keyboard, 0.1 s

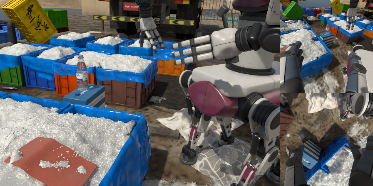R 51 209 1154, 13 99 7, 48 0 -88, 126, tips 0 -73 145, 23 102 129, 0 70 147, -23 102 129. L 168 132 677, -61 36 70, 75 0 66, 126, tips 0 76 145, 23 -74 147, 0 -74 147, -23 -74 147. Camera 809, 1 38 93, 100 -4 0

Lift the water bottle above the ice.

R> a16 f3 w6 i1 e2 j2 x21 thumb 0 1 0 middle 0 -2 0
